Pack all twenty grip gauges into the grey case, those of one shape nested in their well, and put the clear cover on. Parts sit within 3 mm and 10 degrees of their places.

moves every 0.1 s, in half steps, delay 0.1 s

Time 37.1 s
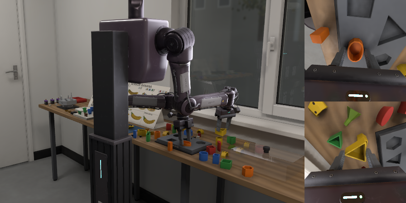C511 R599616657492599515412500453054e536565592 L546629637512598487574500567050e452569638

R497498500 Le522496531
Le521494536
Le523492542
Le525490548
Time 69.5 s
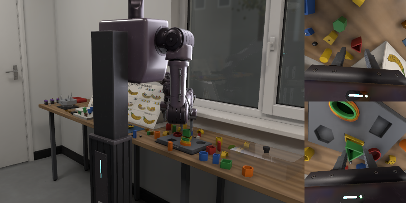C511 R549619660505598517405500530041e527570563 L529623726503599517402500518048e455535703

R500506497 L498518497
R499506498 L496518498501500502460
R499512498 L498512497501500502460
R500520497 L500506497500500500460
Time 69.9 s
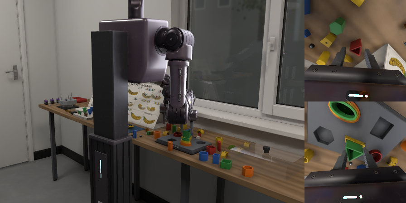C511 R549621660505598517405500530041e527570562 L528627726503598517402499518048e455536702

R500522497 L500504497
R499520498500502500510
R499514498 L499498498502500499463
R499506498
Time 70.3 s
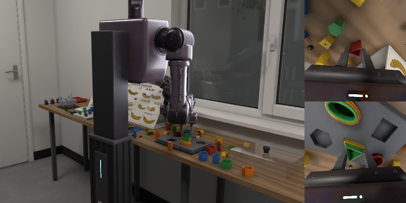C511 R550626660505598517405500531041e528570562 L528628726503598517402499518030e456536701

R499502498
hold
hold
hold
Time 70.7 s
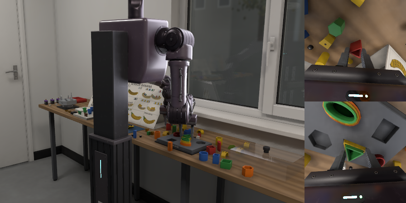C511 R550627660505598517405500531051e528570562 L528628726503598518402500518029e455537702

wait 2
R499484498 L499482498
R499470496 L499464498e503484510
R502462486500506500500 L500444497500502500500
R506462471500514500500 L500434493498506501500
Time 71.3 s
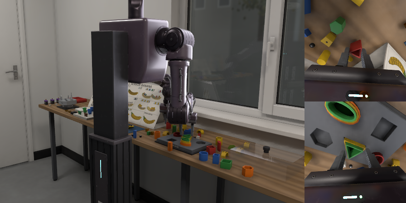C511 R550624660505598517405500531051e527570562 L528624726503598518402500518029e455535703

R512472445500522500500 L505444479500516500500
R517486421500530500509 L512464459500526500500
R521496409500534500500 L522480438500532500500
R521500406500534500500 L528488423500536500500
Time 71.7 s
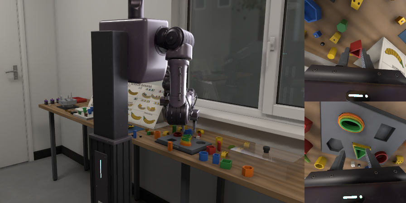C511 R552618649508598516411500546051e526568552 L529613722505598517405500530029e453532705

R521502406500534500500 L528496416500538500500
R521502406500534500500 L527498414500536500500
R520502404499534498500 L527500414500536500500
R520502404499534498500 L527500414500536500500e535494494
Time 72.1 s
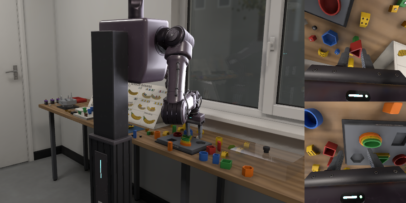C511 R557618628511598514426499568060e520562536 L536612704510598515416500555029e456534703

R519504407500534500500 L527500414500536500500e540484498
R517506411498534501500 L527498414500536500500
R514512423497532500500 L525500415498538501500
R514518441499532498500 L525500415498536501500e547488486
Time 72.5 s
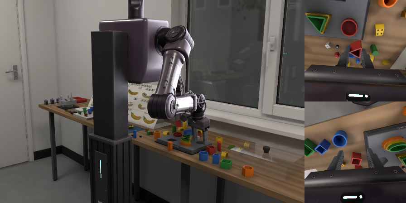C511 R561619608514599510447499584060e506554526 L542612685514598512435500576029e464533701

R509520461499526498500 L526500417500536500500e548482488
R502518482500516500500 L525500422500536500500
R500510493500508500500 L520504432500536500500
L515504445499534498500
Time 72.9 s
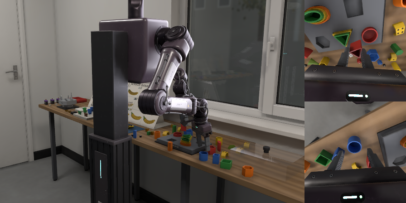C511 R564623599516598506463500593060e500551526 L548612667516598508459499591029e474531697

L509506464499526498500
L503506480500518500500
L499502491500510500500
hold
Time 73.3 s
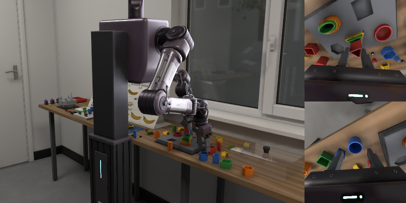C511 R564623599516598506465500594060e500551526 L551614659517598504479500598029e478532695

L499498498
hold
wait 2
L496500501
R497500502
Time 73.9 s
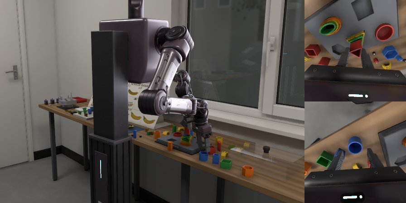C511 R564623599516598506465500594060e500551526 L551614658517598504480500598029e478532695

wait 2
R499498498
hold
R497500500 L498500501
R497504500 L500504503
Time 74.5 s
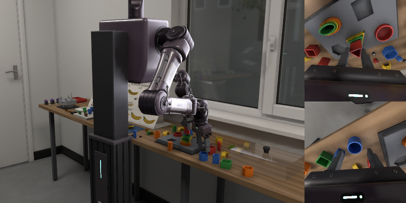C511 R564623599516598506465500594060e501551525 L551614658517598504480500598029e478532695

R498508497 L500506503502500499500
R498514497 L498506501
R499518498 L497506500
R499518498 L497506500
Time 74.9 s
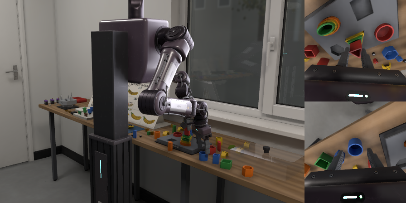C511 R563626599516598506465500593060e500551526 L551616659518598504480499598029e477532695

R497514500502500499460 L497508500
R497510500502500499460 L497514500
R499506498500500500460 L497518500
L498518501
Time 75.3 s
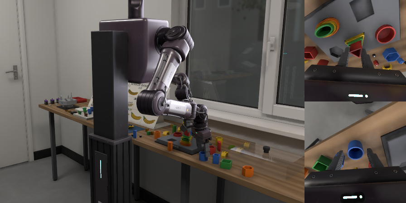C511 R563629598516598507464500593060e499552527 L551618659517598504480499598029e477533694

R497498500500500500460 L500518500
R497498500500500500460 L497518500
R497498500500500500490 L497514500500500500510
R497498500500500500490 L497508500
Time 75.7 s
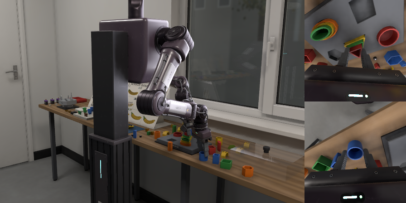C511 R563629598516598506464500593041e499552528 L551623659517598504480499598029e477535693

R497498500500500500490 L499504498
hold
hold
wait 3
R500486500 L497484500
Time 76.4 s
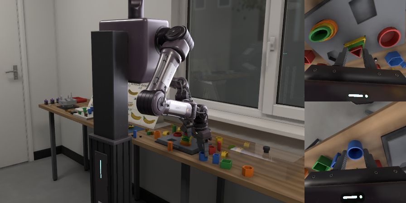C511 R563629598516598506464500593041e499552528 L551624659517598504480499598039e477536692

R498468501 L491470501
R495444504 L467468512e475484528
R493428515 L437474518
R483436544 L413484526500498500500
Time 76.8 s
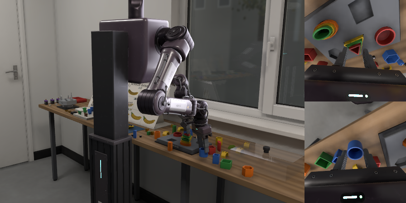C511 R563623599516598507465500594041e500551525 L549619660518598504480499598039e475534695

R474454573500498500500 L402494531499496498497
R472474587 L399502534
R470490595500498500500 L397502532498498501500e403482533
R470498598500498500500 L396502533e403476526
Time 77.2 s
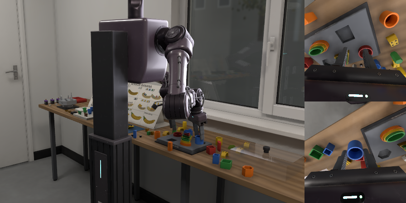C511 R559612613517598506464500593041e526555523 L528617666518598505478500598036e455532704

R467498598 L397500532500498500500e397472518
R464496600501498502500 L395502532500498500500
R465498599 L395502532500498500500
R468498599 L396502530498498501500
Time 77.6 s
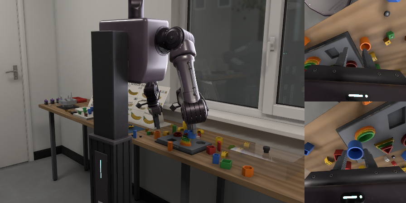C511 R552612634517598506463501593041e541564541 L506618674518598504476500597036e432526708

R470498598503498500500 L401502530
R469498597503496500500 L411504527500498500500
R469498594 L425506522
R472500591 L449508515500498500500
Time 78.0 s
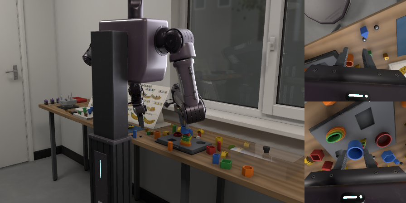C511 R545612656517598507462500592041e543568563 L484618680517598504475500597036e408517705

R473502586500498500500 L470510507
R479512567
R486520545503498500500 L497500500
R494522519 L500498497
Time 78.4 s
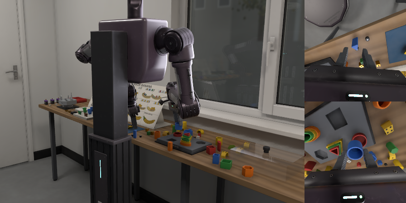C511 R539613675517598506461501592041e540567582 L476620683517598504474501597036e401513702

R498520501
R500512497
R500504497
hold
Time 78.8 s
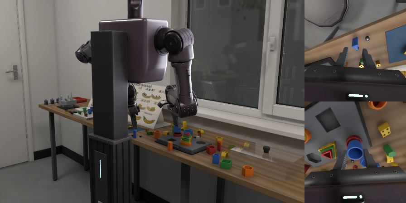C511 R538618678516598507460500592041e538567584 L476620683517598504474501597036e401513702

hold
hold
hold
R502498496 L502498496
R504498495 L504498495
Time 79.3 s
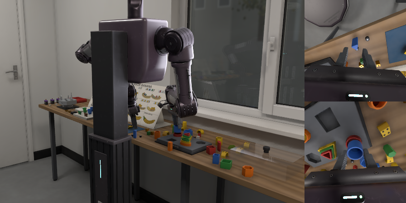C511 R538618678516598507460500592041e538567584 L476620683517598504474501597036e401513702

hold
hold
hold
R498502497 L500502497
R499506496498500501500 L499506498501498502500
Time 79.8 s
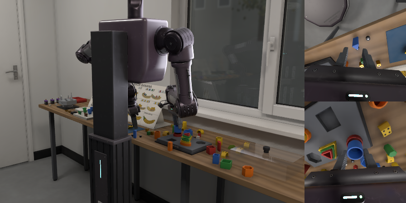C511 R539618678516598507460500592041e538567584 L476620683517598504474501597036e401513702

R499508496 L498512497
R500506497 L498518497
R500506497 L499520498
R500506497 L500516497500500500464
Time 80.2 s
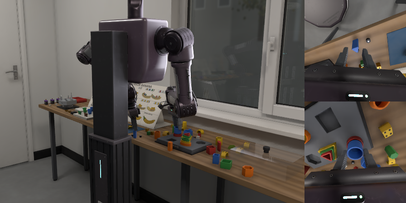C511 R539620677516599506460500592041e537567584 L476624683517599505473500596036e402515702

R500512497 L500512497
R500518497 L500508497
R499522498
R499522498502500499510
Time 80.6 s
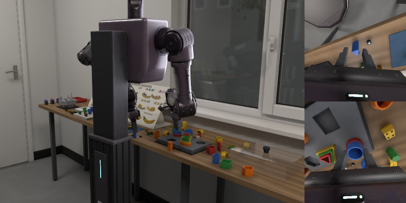C511 R539623677516599506460500592041e537568584 L476626683517599504473500596036e403516702

R500514497
R500506497
hold
hold
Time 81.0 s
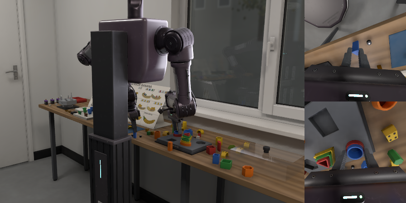C511 R539626677516598507460500592051e536568584 L476626683517599504473500596017e403516702

hold
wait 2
R500488497 L500484497
R500478497 L500468497
R500466497 L502448499e492474503
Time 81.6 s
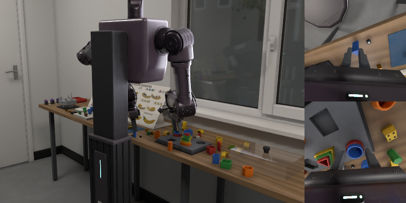C511 R539625678516598507460500592051e537568584 L476624683517599504473500596017e403516702

R500458497 L500436497
R500464497 L499448498
R500476497 L499468498
L500484497
